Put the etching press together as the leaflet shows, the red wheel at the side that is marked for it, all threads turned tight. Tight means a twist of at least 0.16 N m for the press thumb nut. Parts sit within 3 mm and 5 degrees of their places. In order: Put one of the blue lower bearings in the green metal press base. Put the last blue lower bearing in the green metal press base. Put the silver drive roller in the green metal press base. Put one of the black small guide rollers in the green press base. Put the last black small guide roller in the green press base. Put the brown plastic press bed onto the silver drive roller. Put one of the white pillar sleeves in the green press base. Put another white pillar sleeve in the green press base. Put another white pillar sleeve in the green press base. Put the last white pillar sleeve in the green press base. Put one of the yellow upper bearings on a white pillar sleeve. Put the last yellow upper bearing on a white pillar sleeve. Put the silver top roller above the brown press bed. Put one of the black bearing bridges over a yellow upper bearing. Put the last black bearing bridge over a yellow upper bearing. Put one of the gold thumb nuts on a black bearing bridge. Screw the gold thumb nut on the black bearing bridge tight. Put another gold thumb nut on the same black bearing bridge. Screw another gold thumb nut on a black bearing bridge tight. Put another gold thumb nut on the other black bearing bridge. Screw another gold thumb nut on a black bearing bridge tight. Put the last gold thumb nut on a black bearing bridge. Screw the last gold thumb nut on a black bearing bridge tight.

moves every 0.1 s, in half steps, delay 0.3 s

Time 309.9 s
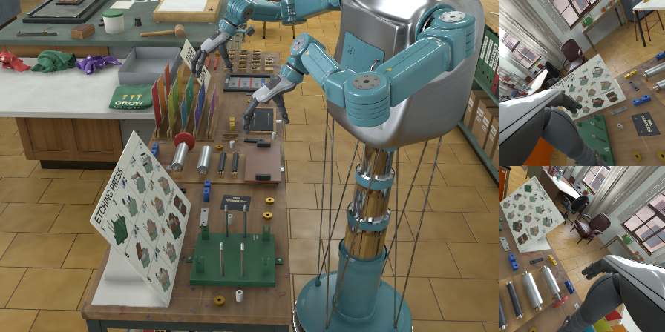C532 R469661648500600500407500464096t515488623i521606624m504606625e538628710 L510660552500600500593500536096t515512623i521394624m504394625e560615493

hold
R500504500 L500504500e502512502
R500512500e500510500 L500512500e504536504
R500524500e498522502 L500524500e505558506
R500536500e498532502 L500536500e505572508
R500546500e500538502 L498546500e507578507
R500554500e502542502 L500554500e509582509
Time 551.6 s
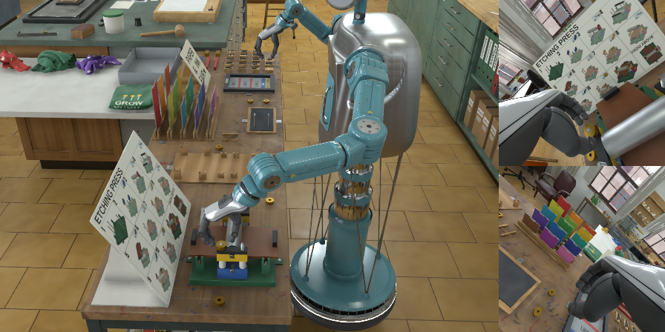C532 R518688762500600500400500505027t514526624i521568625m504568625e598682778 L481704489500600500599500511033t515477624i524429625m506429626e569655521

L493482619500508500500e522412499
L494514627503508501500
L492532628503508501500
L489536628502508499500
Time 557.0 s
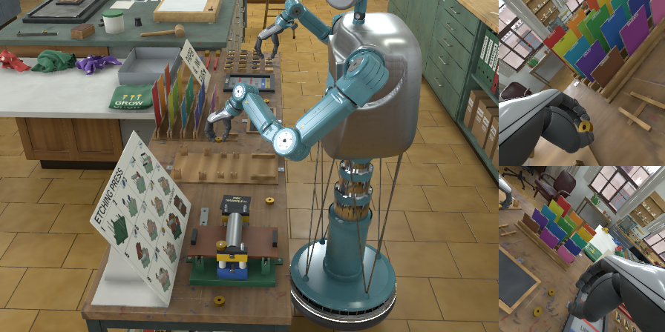C532 R518688762500600500400500505027t514526624i521568625m504568625e598682778 L471726654501600501598500481017t515468624i525436625m506436625e531697588

L504480376499460498500e524498436
L504480376499460498500e525494438
L505480375497458499500e526492440
L505480375498458501500e527488441
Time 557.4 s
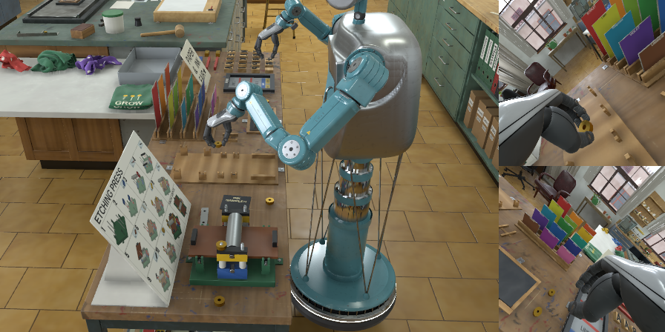C532 R518687762500600500400500504027t514526624i521568625m504568625e598682778 L472720630500600501600500507017t515468624i525436625m506436625e535696574

L505480375500460500500
L504478376499460498500
L504478376499460498500
L504478376497460499500i497512496
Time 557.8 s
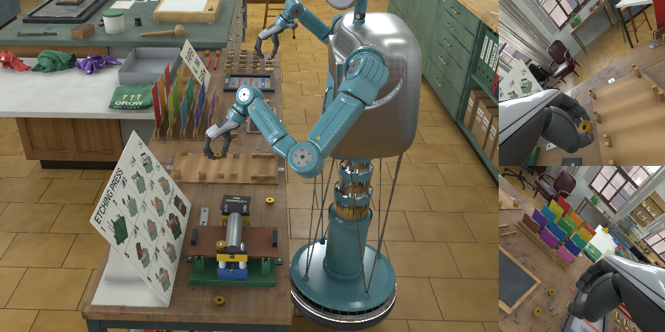C532 R518688762500600500400500504027t514526624i521568625m504568625e598682778 L473715600500600501592500540017t515468624i525436625m506436625e542694557

L506480377497460499500
L506478377498460501500e521474456
L506478377500460500500e520472459
L508478376500460500500e519472464
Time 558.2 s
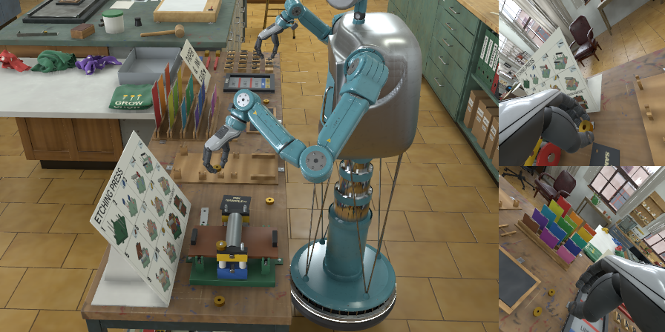C532 R518688762500600500400500504027t514526624i521568625m504568625e598682778 L474711577501600501578499562017t515468624i524436625m506436625e546691550

L512478379498458501500e516474468
L517478380497458499500
L522478380497458499500
L528476379498458501500
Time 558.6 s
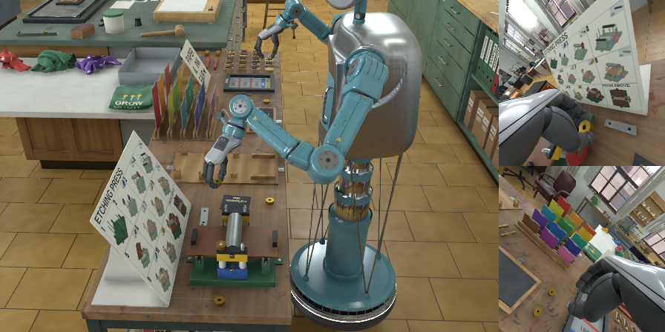C532 R518687762500600500400500505027t514526624i521568625m504568625e598682778 L476706551500600501556499583017t516468624i524436625m506436625e551686541

L533476380500456500500
L538476384499456498500
L541476385497456499500
L543478389498456501500e509466479
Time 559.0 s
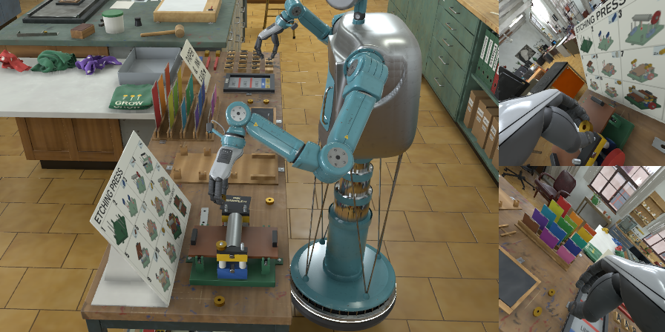C532 R518688762500600500400500504027t514526624i521568625m504568625e598682778 L481701521500600501524499597017t516468624i524436625m506436625e555679534

L540490399498460501500e506470483
L534506414497468499500
L519526448497480499500
L507536480
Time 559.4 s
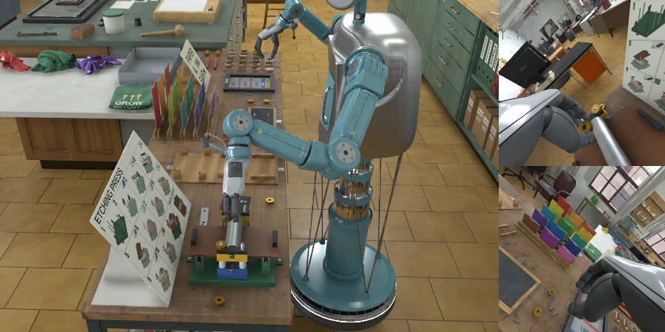C532 R518687762500600500400500505027t514526624i521568625m504568625e598682778 L489696500500600501496499600017t516468624i524436625m506436625e556674531

L502528499
L501510502500500500500
hold
hold
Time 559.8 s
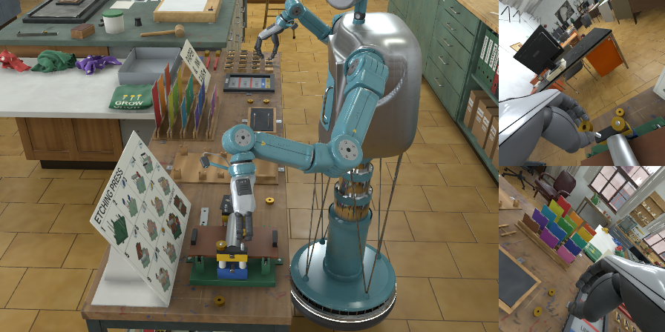C532 R518688762500600500400500505027t514526624i521568625m504568625e598682778 L494701488500600500479500598017t516468624i524436625m506436625e557673530

hold
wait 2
L499508503498500501500
L499518503
L499518503
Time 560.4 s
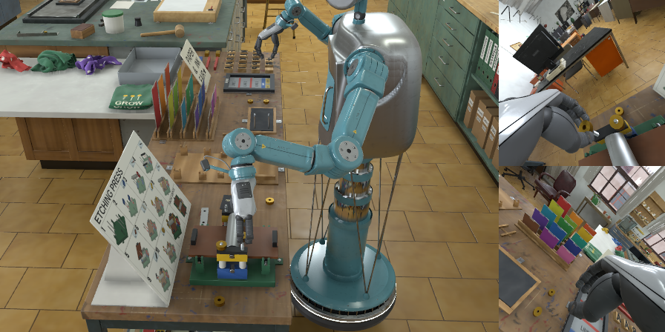C532 R518688762500600500400500505027t514526624i521568625m504568625e598682778 L494702488500600500479500598017t516468624i524436625m506436625e557673530

L500514500
L500512500
L500510500
L500506500
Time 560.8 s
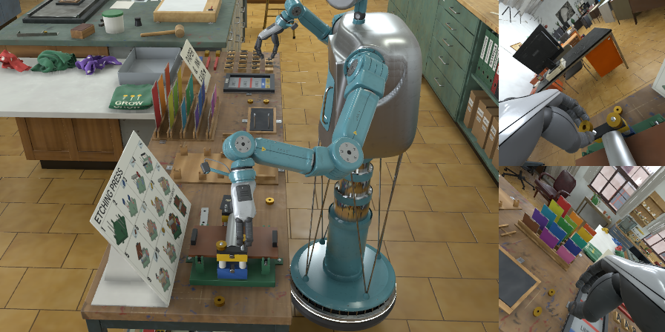C532 R518688762500600500400500505027t514526624i521568625m504568625e598682778 L494705488500600499479501598017t516468624i524436625m506436625e557675531

hold
hold
hold
L500508500
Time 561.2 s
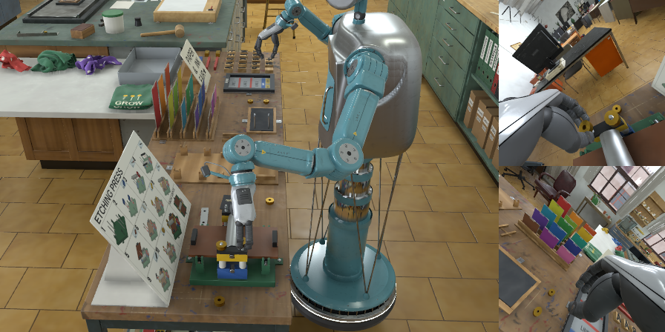C532 R518688762500600500400500505027t514526624i521568625m504568625e598682778 L494707488500600499479501598017t516468624i524436625m506436625e558675531

L500514500500504500500
L500510500500520500500
L500502500500540500500
L502502499500564500500t501479492i498513496
L502502499500584500500
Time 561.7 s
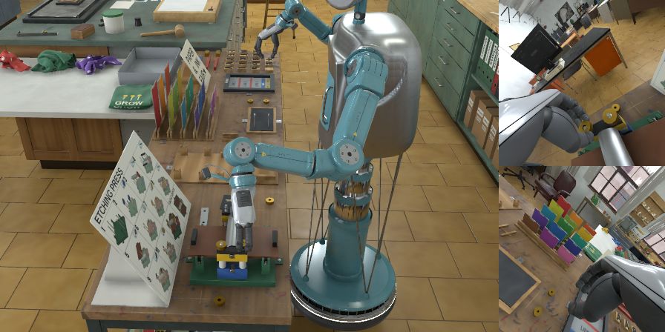C532 R518688762500600500400500505027t514526624i521568625m504568625e598682778 L494709488500600500482500598017t516468624i524436625m506436625e558676531

L501502497500598500500
L501502497500600500500t500484494i498509497m500508497
L501502497500584500500t500494498i499503499m500503499
L499502498500562500500t501500500i500499500m500499500
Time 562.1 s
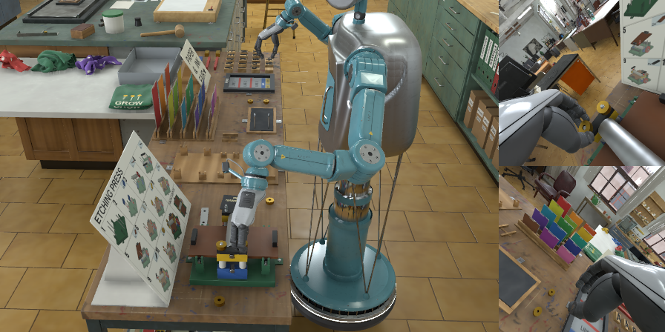C532 R518688762500600500400500504027t514526624i521568625m504568625e598682778 L494709488500600499533501595017t516468624i524436625m506436625e571675527

L499500498498536501500t500501500i500498500m500498500
Lt500501500i500498500m500497500
Lt499501500i500497500m500497500
Lt499502500i500497500m500496500
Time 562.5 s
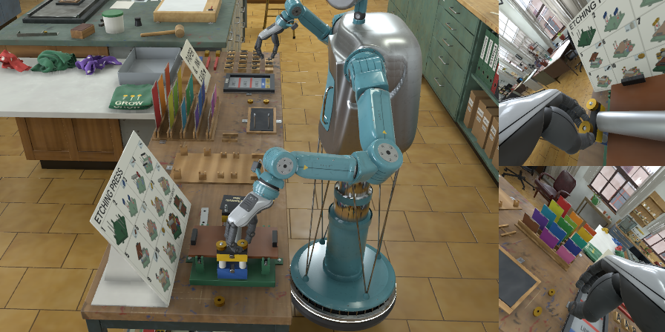C532 R518688762500600500400500505027t514526624i521568625m504568625e598682778 L494709488500600499577501563020t516471624i524435625m505435625e581673525

Li500499500m500498500
Lt500502499
Lt500502500
Lt500502500i500499500m501499500
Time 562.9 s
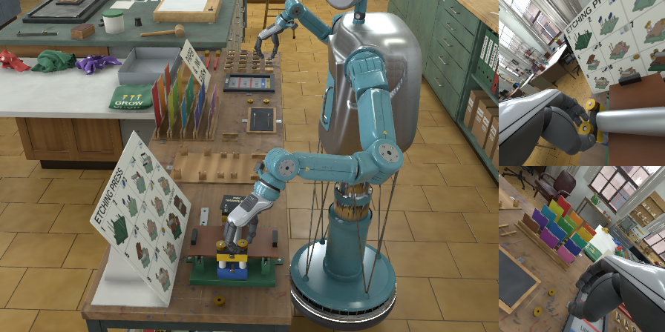C532 R518688762500600500400500505027t514526624i521568625m504568625e598682778 L494709488499600499579501561026t516473624i524432625m505431625e582673525

Lt500502501i500498501
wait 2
L501500502502462499500t500501500i500499500m500499501
L501500502503424498500
L498500497507406496500
L497500490511410496500
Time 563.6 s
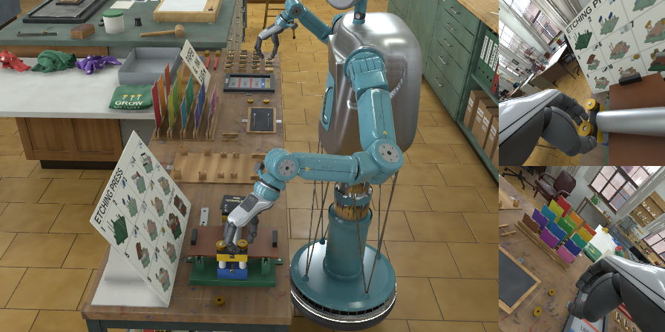C532 R518688762500600500400500505027t514526624i521568625m504568625e598682778 L494709488499600499577501564031t515476624i524430626m506430625e582673525

L502498483511444496500
L510500481511480496500
L515504473
L513504465
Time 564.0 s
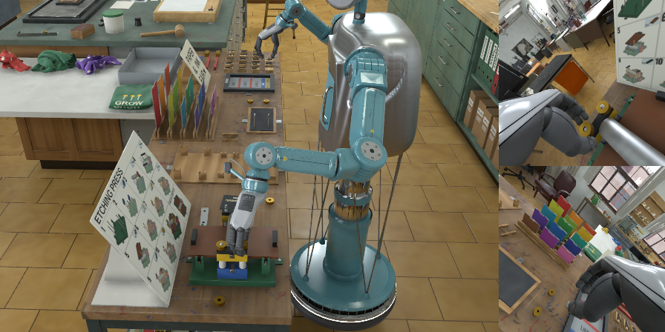C532 R518688762500600500400500505027t514526624i521568625m504568625e598682778 L494709487501600506525494597033t515477624i524430625m506429626e571672525

L497504463t500495500
L480502465
L465502483t503492499
L456502504t506493499
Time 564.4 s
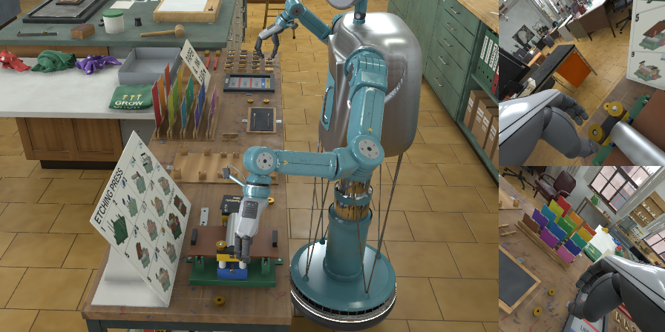C532 R518688762500600500400500504027t514526624i521568625m504568625e598682778 L496709482502599510521490597038t514482625i524430625m506429626e569671525

L464502525t508496500
L480500539t508502501
L502500540t506506502
L520500532t502509502
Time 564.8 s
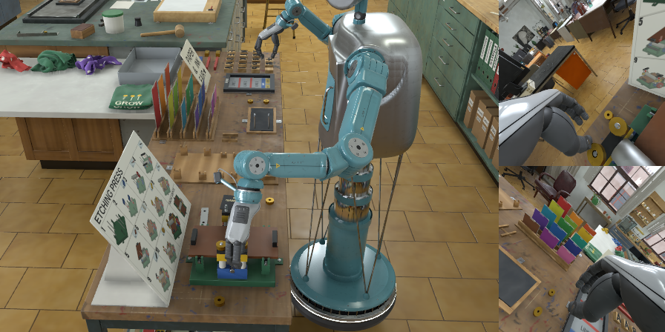C532 R518687762500600500400500504027t514526624i521568625m504568625e598682778 L490709479502599510521490597025t512470623i524430625m506429626e562670527

L532502516t499509502e540496486
L534502499t496508501
L529502482t494506500
L519504469t492501499
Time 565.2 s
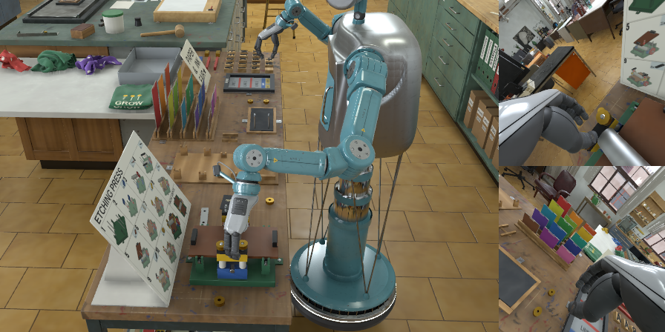C532 R518688762500600500400500505027t514526624i521568625m504568625e598682778 L491709486502600509521490597028t522473624i524430625m506429626e564671527

L502504462t492497499
L482502464t495492499
L466502480t499490499
L457500501t504489500
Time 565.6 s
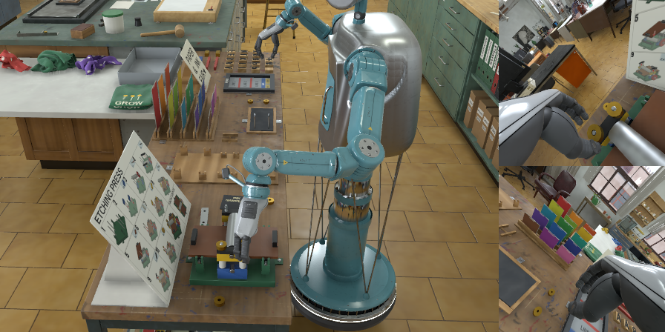C532 R518688762500600500400500504027t514526624i521568625m504568625e598682778 L496710482502599510521490597042t515486625i524430625m506429626e569670525

L464500525t509492500
L477500541t512497501
L499500544t511505502
L520500535t507511503
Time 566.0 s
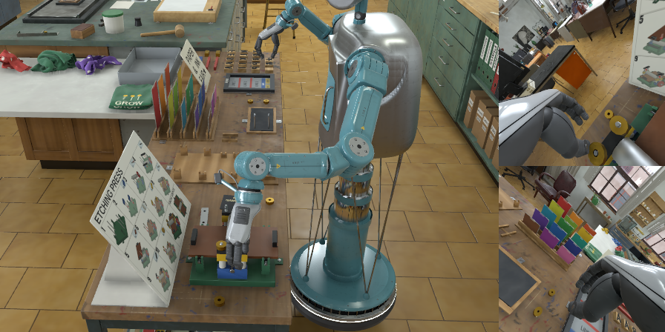C532 R518687762500600500400500504027t514526624i521568625m504568625e598682778 L491710478503599510521490597027t505472622i524430625m506429626e562669526

L532502516t502513503
L534502499t498512502
L530504483t494508501
L519504469t493503500
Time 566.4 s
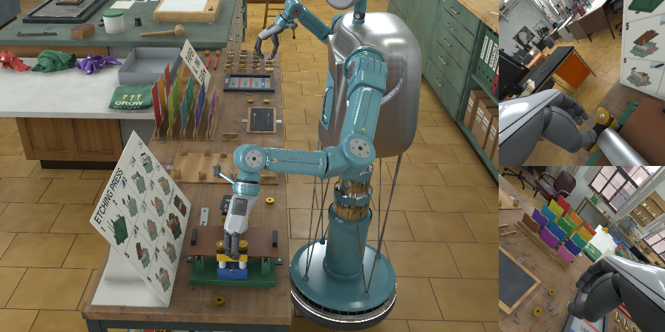C532 R518688762500600500400500505027t514526624i521568625m504568625e598682778 L491709486502600509521490597027t522471624i524430625m506429626e564670526

L502502462t493498499
L482502464t494492499
L466502480t498488499
L456500500t504486499
